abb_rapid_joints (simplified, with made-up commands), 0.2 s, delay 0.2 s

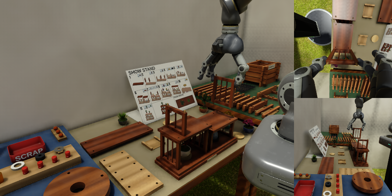R joints 39 -5 2 125 -18 70 -46, 351 -221 285, 1 1 -100, 98 -20 1, 85, tips 0 -58 176, 30 95 176, 0 51 178, -30 95 176. Torso joints 715. Base. Camera 61 625 524, 60 -72 -35, -78 -63 -3
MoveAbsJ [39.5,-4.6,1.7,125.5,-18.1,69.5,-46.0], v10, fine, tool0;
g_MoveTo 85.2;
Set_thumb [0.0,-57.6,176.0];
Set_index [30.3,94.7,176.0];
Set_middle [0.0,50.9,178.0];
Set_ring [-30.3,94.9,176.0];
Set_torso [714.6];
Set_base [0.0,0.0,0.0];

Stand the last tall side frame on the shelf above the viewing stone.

MoveAbsJ [39.7,-2.8,1.3,127.4,-17.4,65.0,-43.4], v40, fine, tool0;
g_MoveTo 70.7;
Set_thumb [0.0,-29.8,172.7];
Set_index [30.3,94.8,175.9];
Set_middle [0.0,9.3,168.0];
Set_ring [-30.3,94.7,176.1];
Set_base [-0.1,0.0,0.0];
